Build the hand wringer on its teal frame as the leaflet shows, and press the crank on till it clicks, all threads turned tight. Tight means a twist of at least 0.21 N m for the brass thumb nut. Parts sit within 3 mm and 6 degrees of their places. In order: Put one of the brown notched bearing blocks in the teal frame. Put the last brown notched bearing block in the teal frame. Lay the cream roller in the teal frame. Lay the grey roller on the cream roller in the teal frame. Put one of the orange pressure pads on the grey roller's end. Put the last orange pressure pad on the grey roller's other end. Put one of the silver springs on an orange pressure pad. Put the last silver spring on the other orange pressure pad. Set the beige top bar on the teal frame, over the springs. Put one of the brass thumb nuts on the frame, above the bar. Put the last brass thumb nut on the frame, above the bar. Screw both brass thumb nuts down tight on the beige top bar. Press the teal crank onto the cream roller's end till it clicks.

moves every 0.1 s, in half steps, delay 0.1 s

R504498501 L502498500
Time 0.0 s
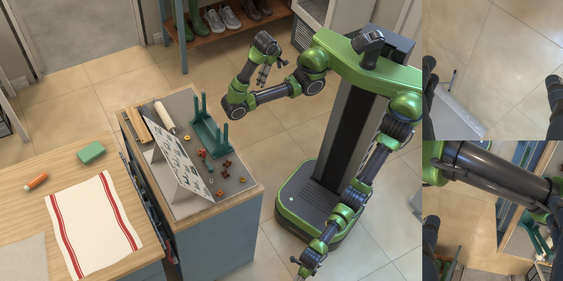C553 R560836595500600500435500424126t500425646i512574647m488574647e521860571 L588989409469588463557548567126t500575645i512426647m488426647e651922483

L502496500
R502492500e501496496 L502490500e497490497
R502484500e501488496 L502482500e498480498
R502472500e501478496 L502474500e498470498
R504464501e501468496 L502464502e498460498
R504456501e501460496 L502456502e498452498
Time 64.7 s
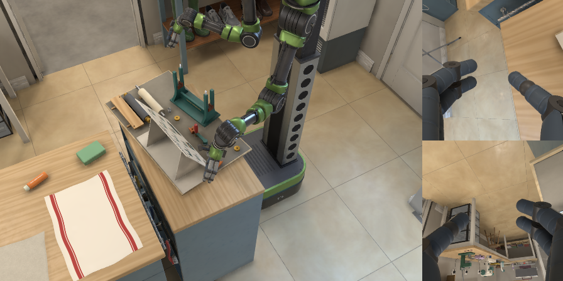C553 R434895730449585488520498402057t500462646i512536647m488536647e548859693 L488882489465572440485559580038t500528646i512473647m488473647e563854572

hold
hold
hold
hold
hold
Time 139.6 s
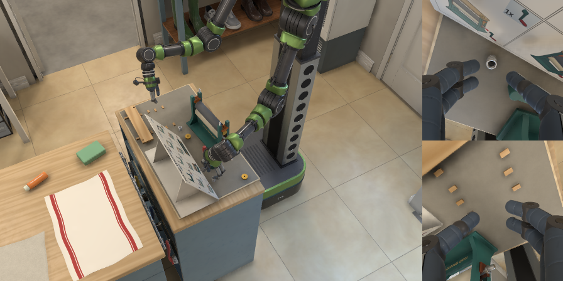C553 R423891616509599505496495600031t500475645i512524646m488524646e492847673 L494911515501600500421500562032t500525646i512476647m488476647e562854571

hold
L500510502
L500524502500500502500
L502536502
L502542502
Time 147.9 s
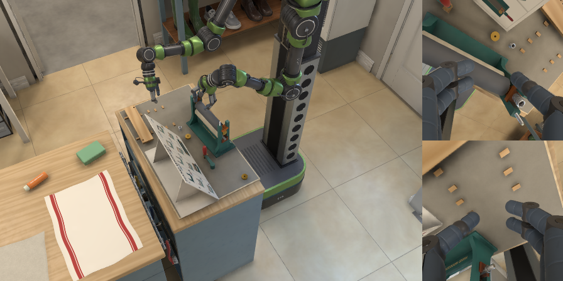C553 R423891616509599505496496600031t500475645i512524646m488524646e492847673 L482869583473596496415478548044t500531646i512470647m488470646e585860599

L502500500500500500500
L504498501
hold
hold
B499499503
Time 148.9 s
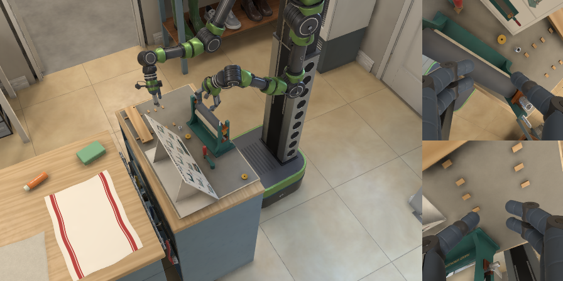C553 R427892609509599506489495599031t500475645i512524646m488524646e492847672 L488869581473596494412478541044t500531646i512470647m488470646e591860605

B481474570
B480473574
B480473575
B481474573
B482476568
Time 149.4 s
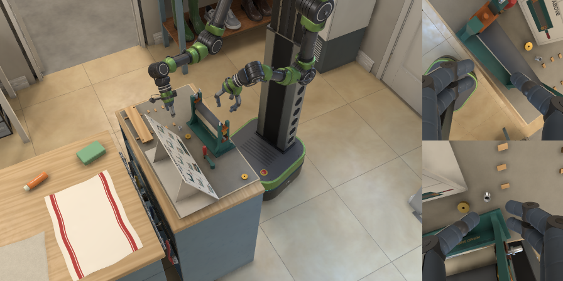C553 R447891590507599507464495593031t500475645i512524646m488524646e493847666 L513869578475596487404478517044t500531646i512470647m488470646e606860627

B484479561
B486482551
B489486539
B493491525
B497496512
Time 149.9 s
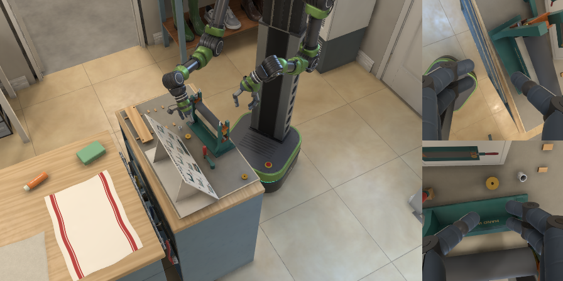C553 R465891577505599509445495583031t500475645i512524646m488524646e495847662 L533869580478596482403478497044t500531646i512470647m488470646e613860646

hold
hold
hold
hold
hold
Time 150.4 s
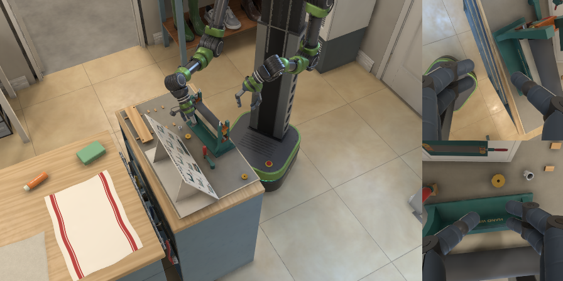C553 R467892576505599509443495582031t500475645i512524646m488524646e495847661 L534869579479596481403478494044t500531646i512470647m488470646e614860648

hold
hold
hold
hold
hold
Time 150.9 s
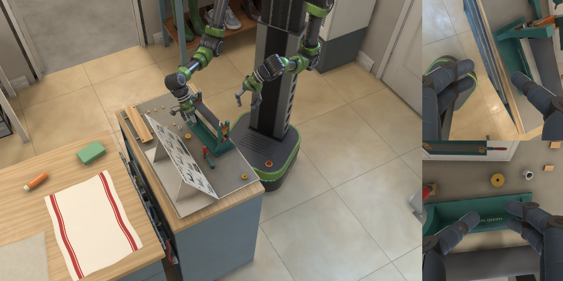C553 R467892576505599509443496582031t500475645i512524646m488524646e495847661 L535869580479596481403478495044t500531646i512470647m488470646e614860649

hold
hold
R491512514498500502500
R478528526496500501500
R464548543493500503500
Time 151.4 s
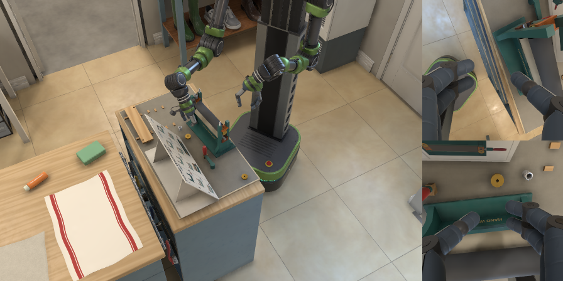C553 R467892577505600508443496582031t500475645i512524646m488524646e495847662 L535869580479596481403478495044t500531646i512470647m488470646e614860649

R454560553491500504500
R450570561490500506500
R448570560490500506500
R455564556492500507500
R464554545493500505500
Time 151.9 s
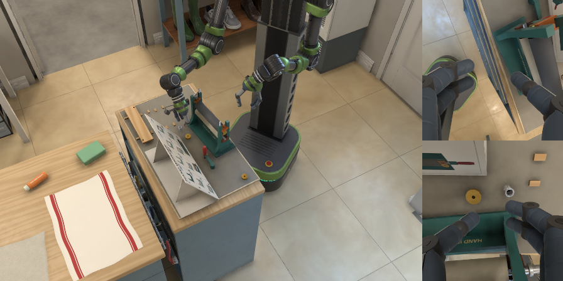C553 R457905587502600502443499582031t500475645i512524646m488524646e495852671 L535869580479596481403478495044t500531646i512470647m488470646e614860649

R477534530
hold
hold
hold
hold
hold
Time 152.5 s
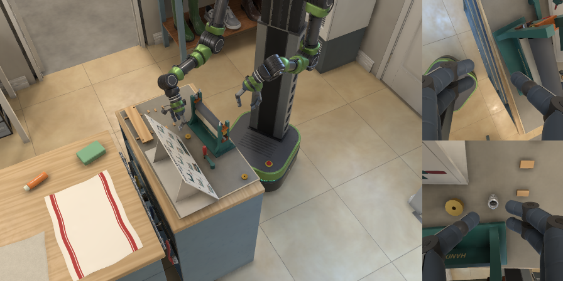C553 R453911592500600500443500582031t500475645i512524646m488524646e496853675 L535869580479596481403478495044t500531646i512470647m488470646e614860648

R502498500
R504498499
hold
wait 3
R502510500
R502524500
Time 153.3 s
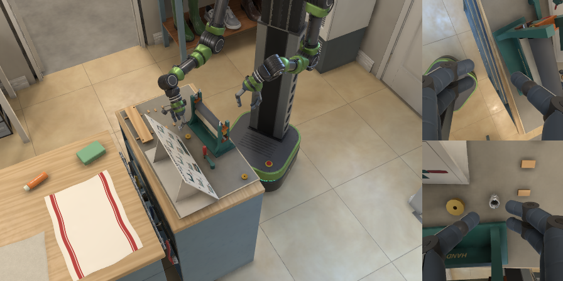C553 R453911592500600500443500582031t500475645i512524646m488524646e496853675 L535869580479596481403478495044t500531646i512470647m488470646e614860649

R502538500
R502544500500498502500
R502542500
R502534500
R502522502
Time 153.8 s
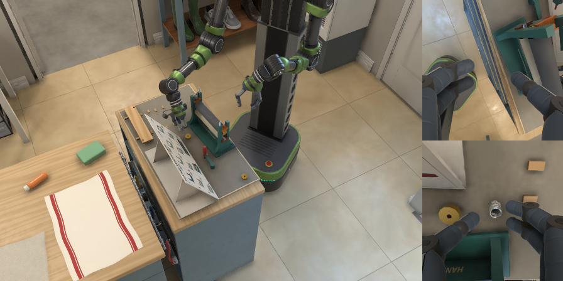C553 R453919591500600500443500582031t500475645i512524646m488524646e495853675 L534869580479596481403478495044t500531646i512470647m488470646e614860649

hold
hold
Rt500504500i500496500m500496500
Ri500495500m500495500
Rt500504500
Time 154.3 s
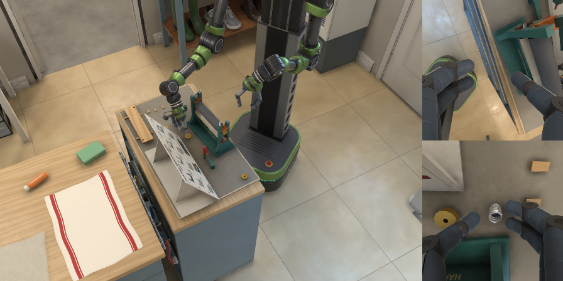C553 R453921591500600500443500582027t500477645i512522646m488522646e495853674 L535869580479596481403478495044t500531646i512470647m488470646e614860649

Rt500504500i500495500m500495500
Rt500504500i500495500m500495500
Rt500504500i500495500m500495500
Rt500504500i500495500m500495500
Rt500504500i500495500m500495500
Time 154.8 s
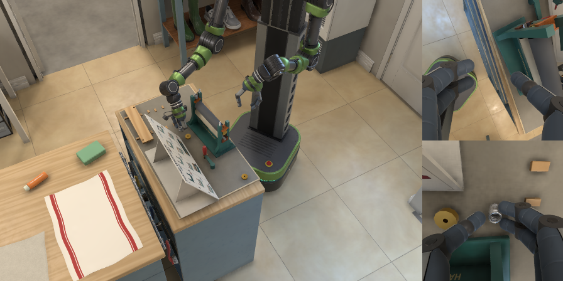C553 R453921592499600500443500582014t500483645i512515647m488515647e495853674 L535869580479596481403478495044t500531646i512470647m488470646e614860649

Rt500504500i500495500m500495500
Rt500499500i500499500m500495500
Rt500502499i500498499m500498499
Rt500505498i500497498
R502496500
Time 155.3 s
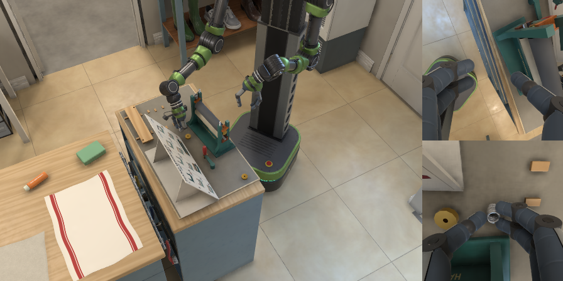C553 R453921592499600500443500582010t500485645i512512647m488511647e495853674 L535869580479596481403478495044t500531646i512470647m488470646e614860649

R502482500i500497499m500498499
R507462497i500496499m500497499
R516438491t500503499i500497499m500498499
R530418482
R549404470
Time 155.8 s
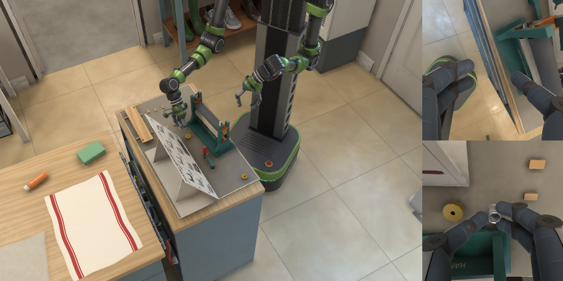C553 R454915591499600500443500582008t500486645i512512647m488511646e496853675 L534869580479596481403478495044t500531646i512470647m488470646e614860649

R566396461
R578394453
R584394451
R589394449
R591396450
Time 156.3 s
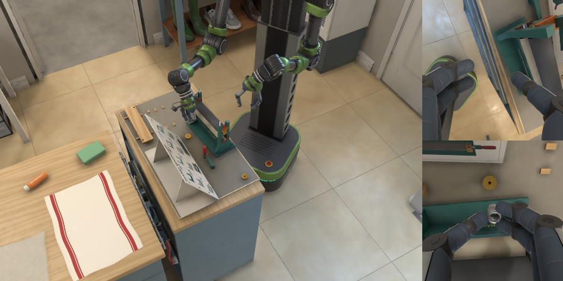C553 R468894582499600500443500582008t500486645i512512647m488511646e499853672 L535869580479596481403478495044t500531646i512470647m488470646e614860649

R594398451
R598402452
R602404452
R605410451
R604420445
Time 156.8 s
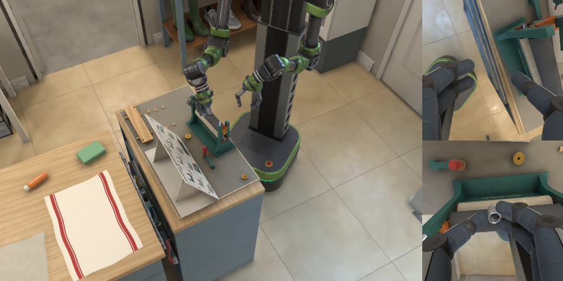C553 R488874571499600500443500582008t500486645i512512647m488511646e503850663 L535869580479596481403478495044t500531646i512470647m488470646e614860648

R602432442
R590450442
R573466448
R546480467
R524490485
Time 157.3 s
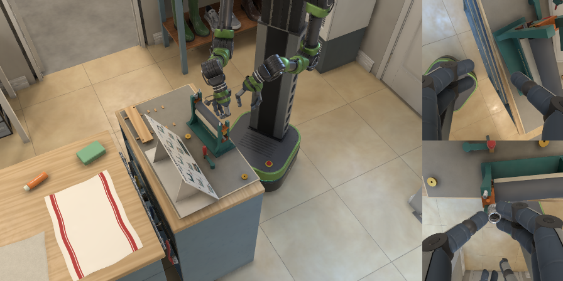C553 R507862559499600500443499582008t500486645i512512647m488511646e509844652 L535869580479596481403478495044t500531646i512470647m488470646e614860649

hold
hold
hold
R500498502498500500500
hold
hold
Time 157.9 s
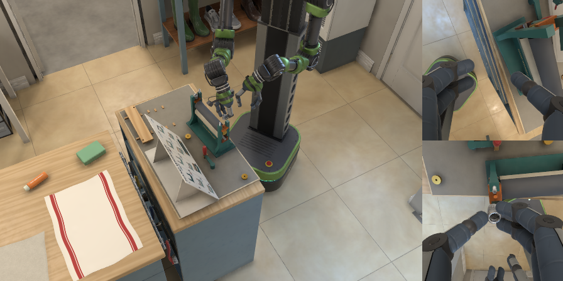C553 R508862558500600500443500582008t500486645i512512647m488511646e510843650 L535869580479596481403478495044t500531646i512470647m488470646e614860649

R499510506500502500500
R496520507
R496536509
R496544507
R499548506
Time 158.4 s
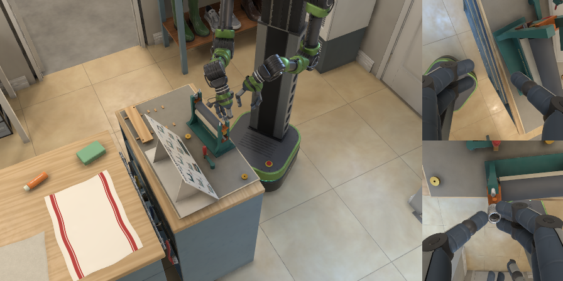C553 R508865559500600500443500582008t500486645i512512647m488511646e510844651 L535869580479596481403478495044t500531646i512470647m488470646e614860649

R499544504
R501536504
R501526504t500502500i500497499
R502514502t500501500i500499500m500499500
R500506502t500499500i500501500m500501500
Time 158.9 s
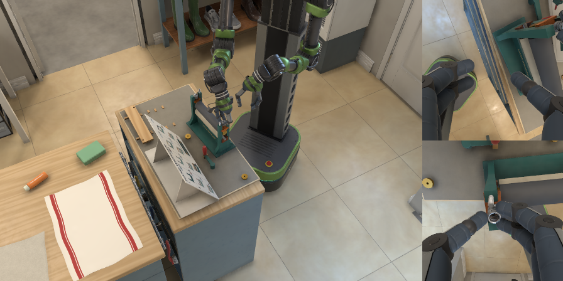C553 R508874559500600500443500582009t500486645i512512647m488511646e510846655 L535869580479596481403478495044t500531646i512470647m488470646e614860649

Rt500498500i500502500m500503500
Rt500497500i500503500m500504500
Rm500503500
Rt500499500i500503500m500503500
hold
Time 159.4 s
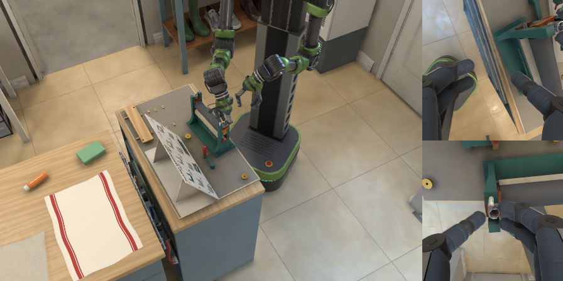C553 R508874559500600500443500582015t500483646i512515647m488515646e510846655 L535869580479596481403478495044t500531646i512470647m488470646e614860649

hold
Rt500499500m500501500
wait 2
R502480502
R499464504498498500500
R496448507497490503500
R488448516496478511500t500496500i500504500m500504500
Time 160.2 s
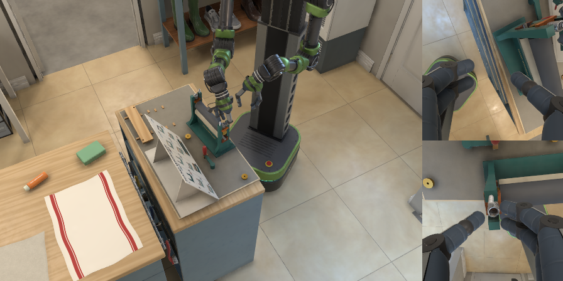C553 R508872559500600499443500582018t500482646i512517647m488517646e510846654 L535869580479596481403478495044t500531646i512470647m488470646e614860649

R478460526493460521500t500488500i500513500m500513500
R468478534492444529500t500480500i500520500m500520500
R457496540490434535500t500476500i500525500m500525500
R446508542490428539500
R437518538489426541500
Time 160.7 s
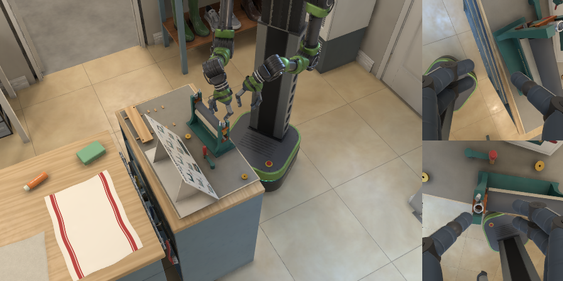C553 R503865564486599492423494563055t500463646i512535647m488535647e510847656 L535869580479596481403478495044t500531646i512470647m488470646e614860649

R430526532489424541500
R425530525491424541500
R421534518491424543500t500499500
R417536513489424543500
R416538511489424543500
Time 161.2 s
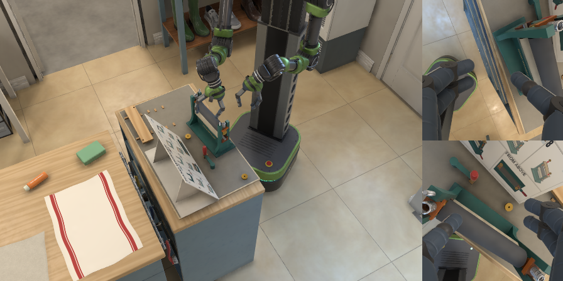C553 R487870569467590472406471517075t500453646i512546647m488546647e508851664 L535869580479596481403478495044t500531646i512470647m488470646e614860649

R415540513491422541500
R415538513493422541500
R417538515496422540500
R419536517498422538500
R422536522502420537500
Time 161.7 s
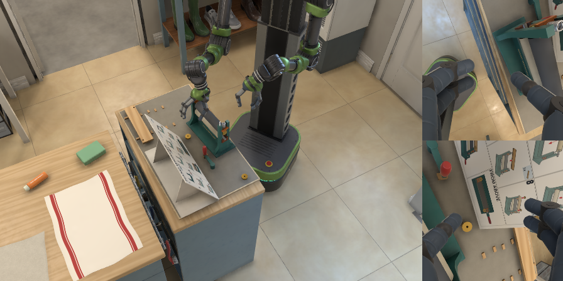C553 R470878570465577447422445471075t500453646i512546647m488546647e505854671 L535869580479596481403478495044t500531646i512470647m488470646e614860648

R423534524505420536500
R426530529507418534500
R429528534509420533500
R430528538514420532500
R434528541516420532500
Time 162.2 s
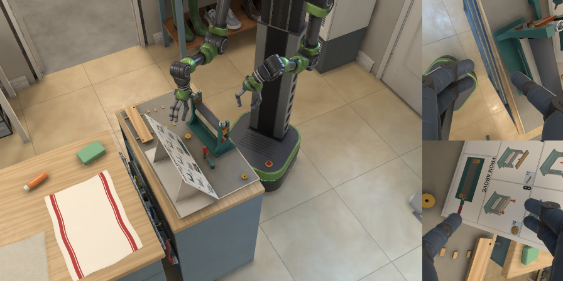C553 R454885575481572433466431436076t500453646i512546647m488546647e500854674 L535869580479596481403478495044t500531646i512470647m488470646e614860649

R434526541516418532500
R434526541518418532500
R434526541518420530500
R434528541518420530500
R435526537518420530500
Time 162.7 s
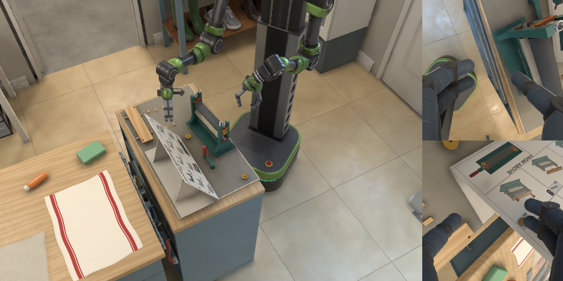C553 R440891583503578437522438425076t500453646i512546647m488546647e494852673 L535869580479596481403478495044t500531646i512470647m488470646e614860649

R433528535520420531500
R432528532520420531500
R432530530520420531500
R432532530520422531500
R433532528522422531500
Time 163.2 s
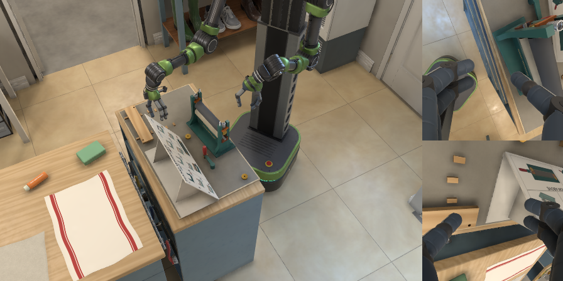C553 R426898590518587454572457446076t500453646i512546647m488546647e487848670 L534869580479596481403478495044t500531646i512470647m488470646e614860649

R431532528521422533500
R431532524522420531500
R433534525522420531500
R435534525522422531500
R438534523520422531500
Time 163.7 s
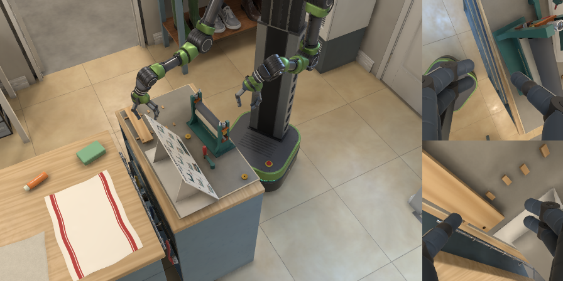C553 R411905596517596479598481491076t500453646i512546647m488546647e481845667 L534869580479596481403478495044t500531646i512470647m488470646e614860649

R442534520520424531500
R451532518518434529500
R462526514515446524500
R477516511509466516500
R489508506504482509500
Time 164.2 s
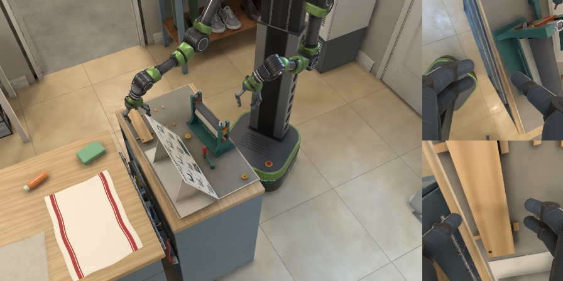C553 R399912600503600498592498539076t500453646i512546647m488546647e477842666 L534869580479596481403478495044t500531646i512470647m488470646e614860649

hold
hold
hold
R504510501
R506522501500498498500
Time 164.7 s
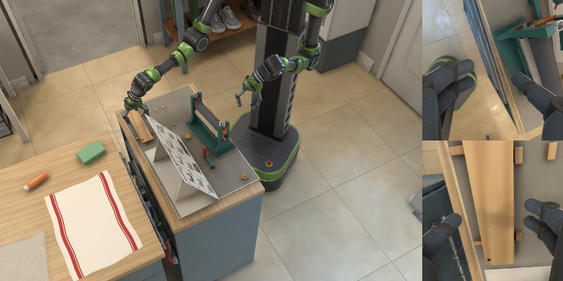C553 R397914601499600500589501546076t500453646i512546647m488546647e477842666 L534869580479596481403478495044t500531646i512470647m488470646e614860649

R505534503
R503540503
R503540503
R504532501
R504520501
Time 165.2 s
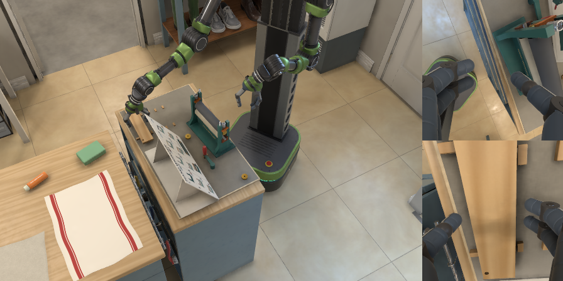C553 R398921601500600501588500547076t500453646i512546647m488546647e475841665 L534869580479596481403478495044t500531646i512470647m488470646e614860649

hold
hold
Rt500504500i500496500m500496500
Rm500495500
Rt500505500i500495500m500495500
Rt500505500i500495500m500495500
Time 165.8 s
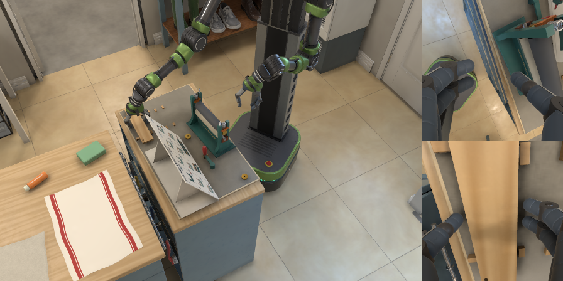C553 R398923601500600500588500547070t500456646i512543647m488543647e474840664 L534869580479596481403478495044t500531646i512470647m488470646e614860649

Rt500505500i500495500m500495500
Rt500505500i500495500m500495500
Rt500505500i500495500m500495500
Rt500505500i500495500m500495500
Rt500500499i500495500m500495500
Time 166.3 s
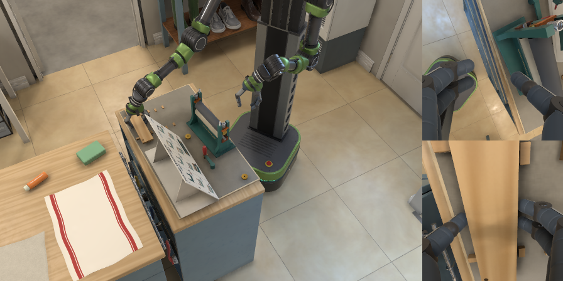C553 R398923601500600500588500547057t500462646i512537647m488536647e474840664 L534869580479596481403478495044t500531646i512470647m488470646e614860649

Rt500505499i500496499m500496499
Rt500517496i500489498m500489498
Rt500527493i500482496m500482496
R502494502t500529491i500480495m500480495
R503480503i500478495m500478495
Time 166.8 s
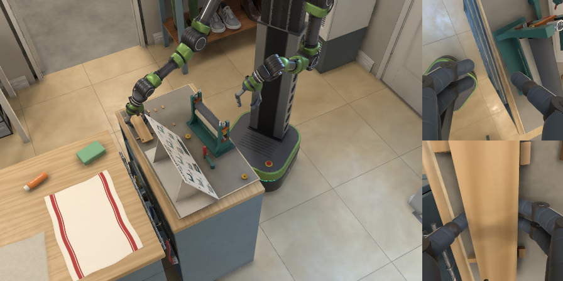C553 R398923601500600500588500547052t500465645i512534647m488534646e474840664 L534869580479596481403478495044t500531646i512470647m488470646e614860649

R505464503
R515442507
R528426512500498500500t500527492
R547414518
R566410524500496500500
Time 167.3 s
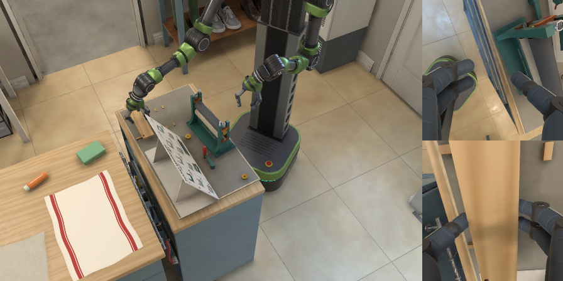C553 R400914602500600500588500547052t500466645i512534647m488534646e478844668 L534869580479596481403478495044t500531646i512470647m488470646e614860649

R584408526
R597406523500496498500
R608408513500496498500
R615412498500494498500
R617418478
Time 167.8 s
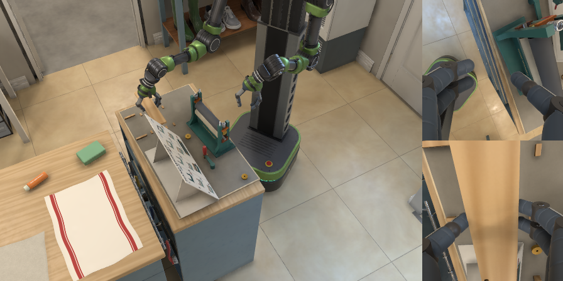C553 R418896606500600500587500550052t500466645i512534647m488534646e491852677 L534869580479596481403478495044t500531646i512470647m488470646e614860649

R619424462502494498500
R618430448500494498500
R617434439
R617438433500496498500
R616440429500496500500
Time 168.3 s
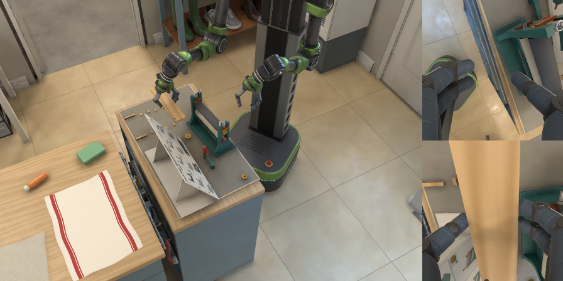C553 R442881597500600500585500553052t500466645i512534647m488534646e500854676 L534869580479596481403478495044t500531646i512470647m488470646e614860648

R616442427500496500500
R616444427500496500500
R614444428500496500500
R609446431500496500500
R597454439
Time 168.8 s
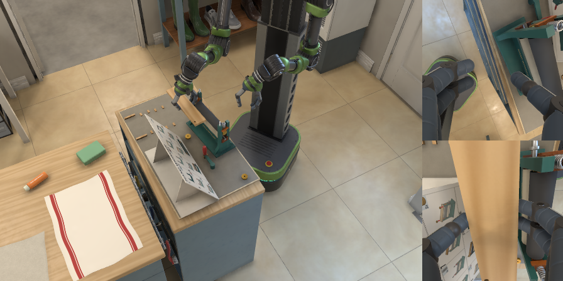C553 R465870582500600500583500555052t500466645i512534647m488534646e505852667 L535869580479596481403478495044t500531646i512470647m488470646e614860648

R580462452500496498500
R551476470
hold
R509494498498500500500
hold
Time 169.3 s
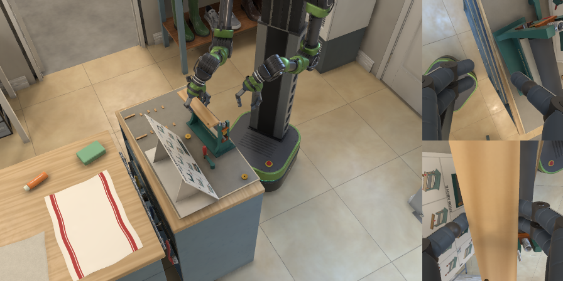C553 R478864573500600501582500557052t500466645i512534647m488534646e508848658 L535869580479596481403478495044t500531646i512470647m488470646e614860649

R500498502
hold
R507500508
R517502514
R533504526502500498500
R548508535
